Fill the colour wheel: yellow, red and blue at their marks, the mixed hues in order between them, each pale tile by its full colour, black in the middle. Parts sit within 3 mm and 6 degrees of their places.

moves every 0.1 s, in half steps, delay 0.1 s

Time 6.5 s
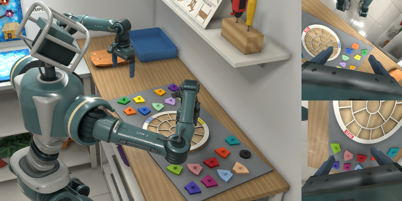C534 R542759580500600500561500579110e525722509 L470723644500600500432500573110e405680679

R507504501500500500460 L504508503500492500460
R517508503500500500460 L509522509500482500460
R535518507500500500460 L519550520500460500460
R555528508500500500460 L529576530500436500460
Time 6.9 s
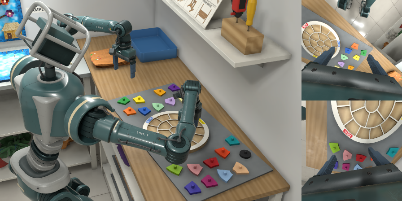C534 R545760580500600500561500579094e525722510 L472726645500600500425500566096e406681679

R570536510500502500460 L539594538500420500460
R576538513500502500460 L543602541500412500460
R581540513500500500460 L542606544500410500460e524538499
R581540513502500499466 L542606544501408497464
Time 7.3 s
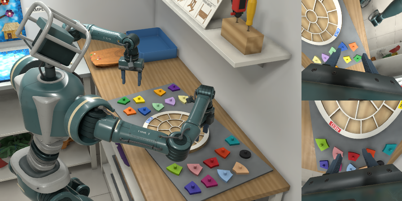C534 R562769582499600500562501579054e527725518 L481750655499600500400499503055e411691680

R580540511 L542604544501408497500
R580538511501502497500 L543604541500410500500
R576538513 L539602538500416500500
R566536511 L535592534501426497500
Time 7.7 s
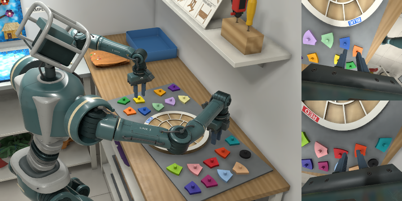C534 R579778584499600500562500578029e527726530 L490772664499600500420499440028e419702678

R545530509 L523566524501450497500
R524522504 L513540512502472499500
R510514502 L506522504
R503508501 L503512501499498498500
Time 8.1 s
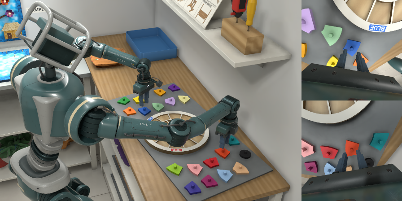C534 R585783585500600500563500578029e527727538 L494783668500600500438500422028e422708676

hold
L498500501500500500500
L499498498
hold
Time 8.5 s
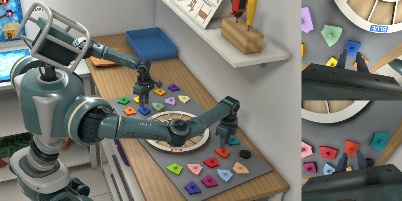C534 R585784585500600500562500578029e527727538 L493783668500600500438500421028e422708676

hold
hold
R500508500
R500518500
R498526501
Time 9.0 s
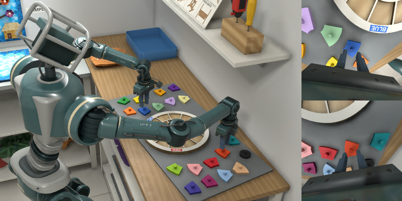C534 R585786585500600500562500578029e527728538 L493783668500600500438500422028e422708676

R498528501
R499524498
R499516498
R500508500
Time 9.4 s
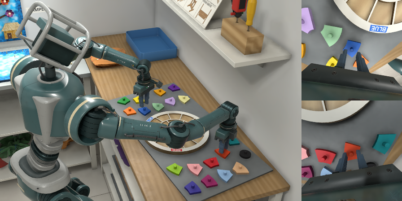C534 R585791585500600500562500578029e526730539 L493783668500600500438500422028e422708676

hold
hold
R500498500500500500472
R500500500
hold
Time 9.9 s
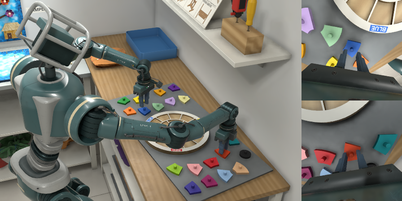C534 R585791585500600500562500578027e526730539 L493783668500600500438500422028e422708676

hold
hold
hold
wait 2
R500478500
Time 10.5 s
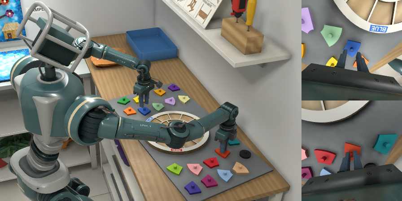C534 R585791585500600500562500578011e526730539 L493783668500600500438500422028e422708676

R500456500
R497444499500498500500
R492448502498492501500
R477462507497474499500
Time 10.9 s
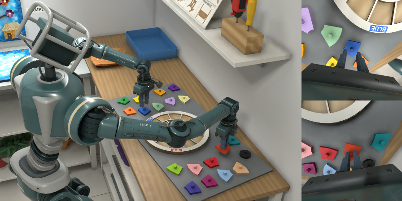C534 R584782585500600500561500579011e527726537 L493783668500600500438500422028e422708676

R459480512497454499500
R441492516497438499500
R433498518496428500500
R428500521494422501500
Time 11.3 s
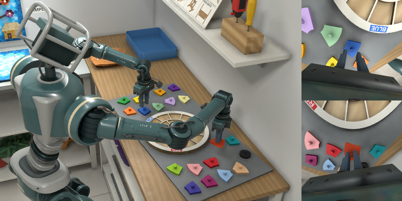C534 R575778589502600498528501596011e527726530 L493783668500600500438500422028e422708676

R427500523494420501500
R429500523495422503500
R429500520495424503500
R434502520495428503500
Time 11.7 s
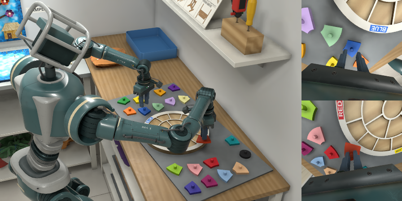C534 R559778594503600495470505595011e527726528 L493783668500600500438500422028e422708676

R442506518495436503500
R460512514496456502500
R479514506498476501500
R492512502
